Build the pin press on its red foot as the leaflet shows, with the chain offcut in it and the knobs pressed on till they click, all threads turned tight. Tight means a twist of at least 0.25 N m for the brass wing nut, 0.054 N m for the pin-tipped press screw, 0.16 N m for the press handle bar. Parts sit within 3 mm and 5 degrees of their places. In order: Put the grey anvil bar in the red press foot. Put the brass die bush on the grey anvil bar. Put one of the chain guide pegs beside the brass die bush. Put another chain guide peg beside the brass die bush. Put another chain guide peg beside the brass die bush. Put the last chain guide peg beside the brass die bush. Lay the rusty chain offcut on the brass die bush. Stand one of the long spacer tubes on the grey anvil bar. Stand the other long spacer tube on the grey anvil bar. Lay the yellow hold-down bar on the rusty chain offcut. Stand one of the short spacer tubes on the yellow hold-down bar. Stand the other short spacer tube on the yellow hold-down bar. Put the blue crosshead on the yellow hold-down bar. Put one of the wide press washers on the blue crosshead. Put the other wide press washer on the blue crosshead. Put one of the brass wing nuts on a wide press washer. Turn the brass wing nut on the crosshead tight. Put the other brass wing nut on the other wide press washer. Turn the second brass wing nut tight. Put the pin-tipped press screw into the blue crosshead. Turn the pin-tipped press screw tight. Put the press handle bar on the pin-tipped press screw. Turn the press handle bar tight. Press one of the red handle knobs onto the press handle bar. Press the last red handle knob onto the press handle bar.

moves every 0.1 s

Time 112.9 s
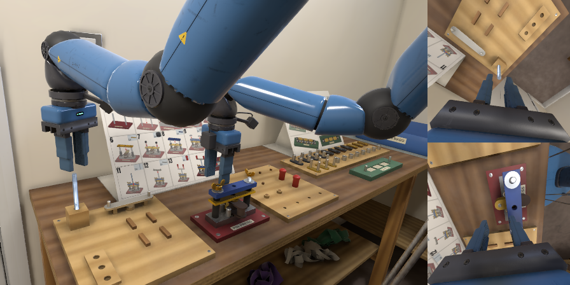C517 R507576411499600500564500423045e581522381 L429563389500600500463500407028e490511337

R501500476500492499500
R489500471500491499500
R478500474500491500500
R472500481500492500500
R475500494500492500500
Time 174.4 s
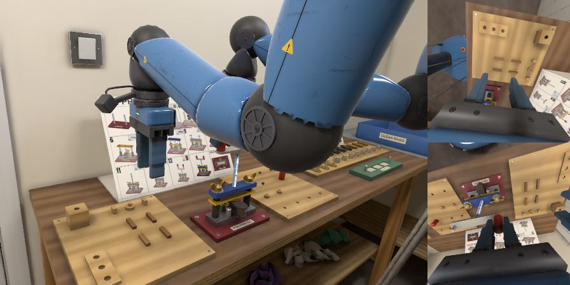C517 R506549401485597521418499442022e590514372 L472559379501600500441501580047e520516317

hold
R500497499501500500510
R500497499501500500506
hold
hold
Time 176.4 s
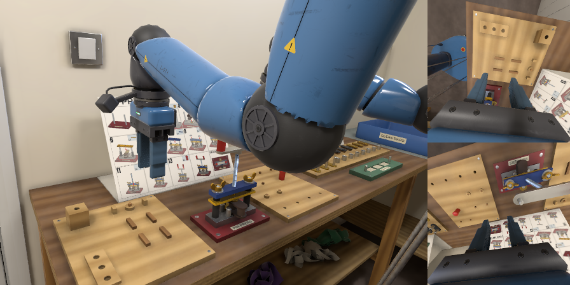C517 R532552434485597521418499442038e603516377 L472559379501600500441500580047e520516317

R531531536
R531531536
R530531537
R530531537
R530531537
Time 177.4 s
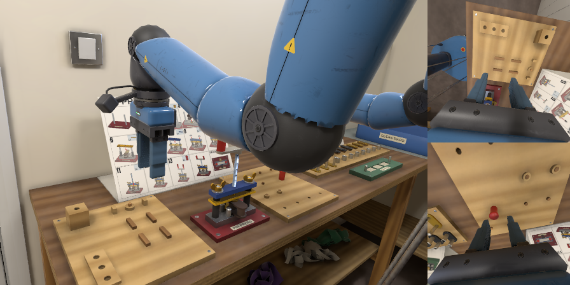C517 R563584471485597521418499442038e607515388 L472559379501600500441500580047e520516317

R507506509
hold
hold
hold
R499509500
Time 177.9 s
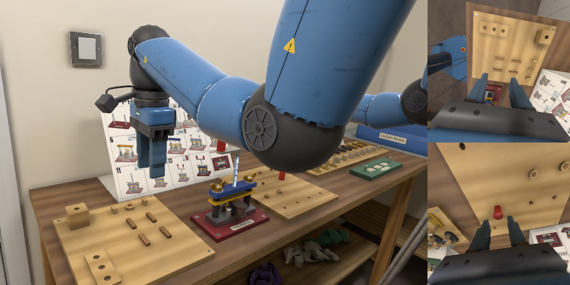C517 R563585472485597521418500442038e607515389 L472559379501600500441500580047e520516317

R499519500
R499522500
R500520500500500500462
R500511500
R500504500
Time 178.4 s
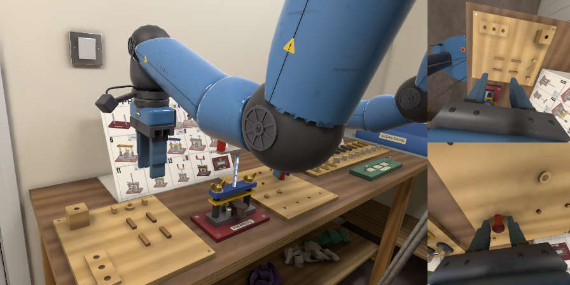C517 R563595473485597521418500442037e606514392 L472559379501600500441500580047e520516317

hold
hold
hold
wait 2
R498490496
R494480490
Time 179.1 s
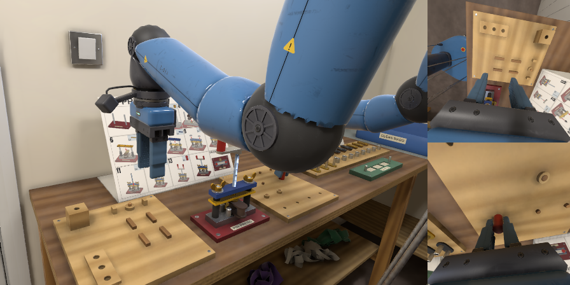C517 R563593472485597521418500442022e606514391 L472559379501600500441501580047e520516317

R486473479
R479468469
R476465464
R474463462
R473462462
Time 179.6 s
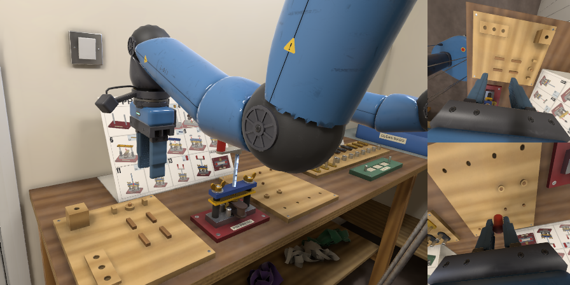C517 R552575455485596522418500442022e609517379 L472559379501600500441500580047e520516317

R474462462
R474462461
R473462462
R473462461
R473463461
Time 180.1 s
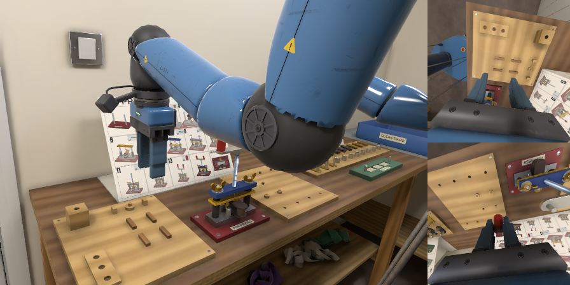C517 R538554433485596522418500442022e608518374 L472559379501600500441501580047e520516317

R474466462
R475472465
R482488474
R488502484
R494505492
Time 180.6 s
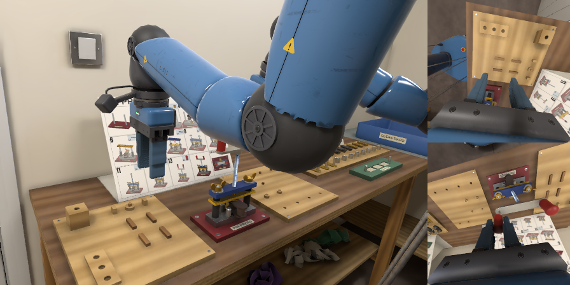C517 R527544417485597521418500442022e603517373 L472559379501600500441500580047e520516317

hold
hold
hold
R500504500
R500508501
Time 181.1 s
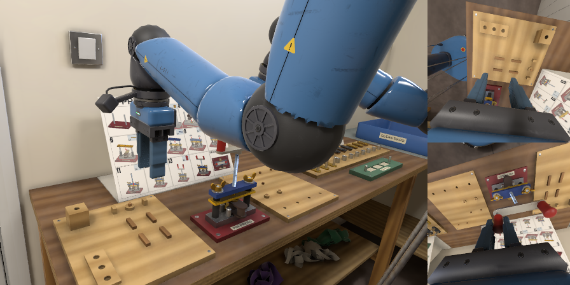C517 R527545417485597521418500442022e603517373 L472559379501600500441500580047e520516317

R500506501
hold
hold
hold
R500499500
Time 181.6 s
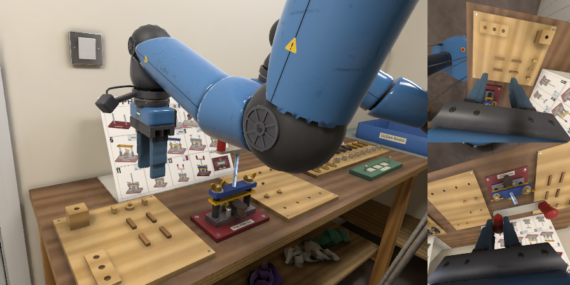C517 R527546417485596521418500442022e604517373 L472559379501600500441500580047e520516317

R500496500
R500495500
R500497500
hold
hold
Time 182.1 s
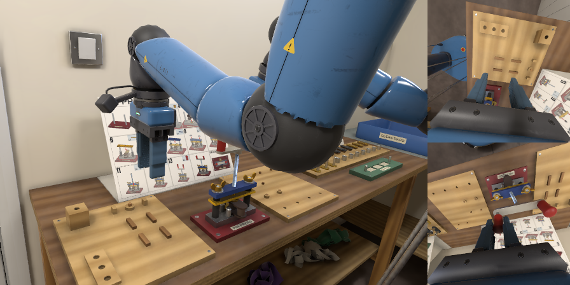C517 R527544417485597521418500442022e603517373 L472559379501600500441500580047e520516317

R500504500
R500508500
R500506500
hold
hold
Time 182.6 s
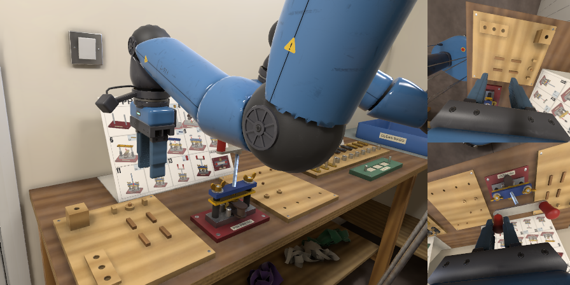C517 R527546417485596522418500442022e604517373 L472559379501600500441500580047e520516317

R500506499
R500511499
R500510500
R500508500
R500510499
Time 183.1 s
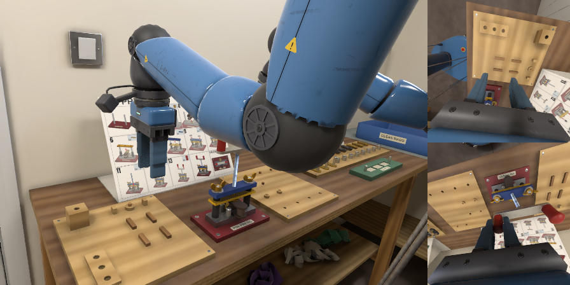C517 R527549417485596522418500442022e604517373 L472558379500600500441500580047e520516317

R500512499
R500513499
hold
hold
R501509499
R501505499
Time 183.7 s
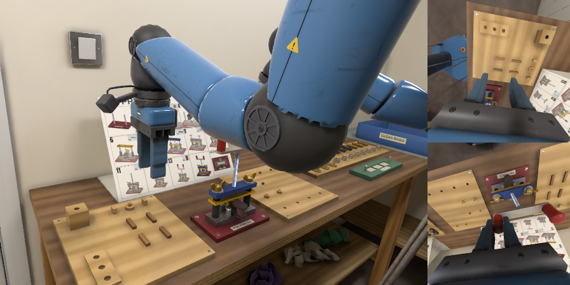C517 R527549417484596522418500442022e605517373 L472559379500600500441500580047e520516317

R501501499
R501498499
R501497499
hold
hold
R500497499500500500510
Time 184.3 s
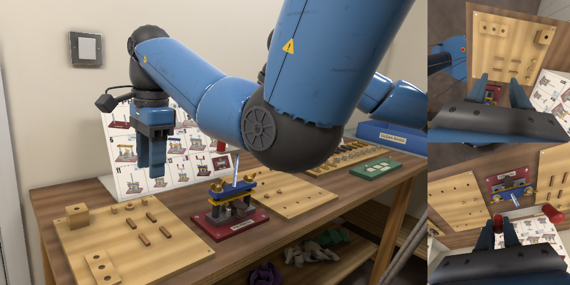C517 R527549417485597521418500442022e605517373 L472559379501600500441501580047e520516317

R500497499500500500506
hold
R501497499
hold
hold
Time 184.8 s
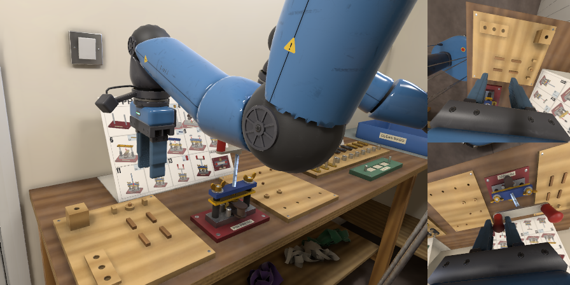C517 R527548417485597521418500442028e604517373 L472559379501600500441500580047e520516317

hold
hold
R500496500
R500487500
R500480500
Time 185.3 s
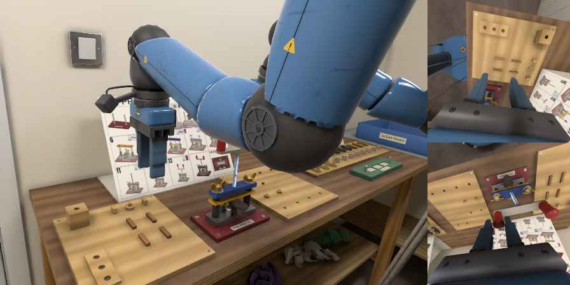C517 R527544417485597521418500442028e604517373 L472559379501600500441501580047e520516317

R500477500
R507482506499500499500
R518492516496500497500
R526504524494500496519
R531516530494500495500
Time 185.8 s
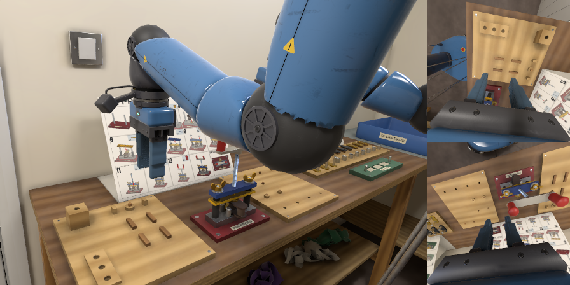C517 R535541425489598515418500442028e602516376 L472559379501600500441500580047e520516317

R534525531493500495500
R534528531493500495500
R532527529494500495500
R529525526495500496500
R524521522496500497500
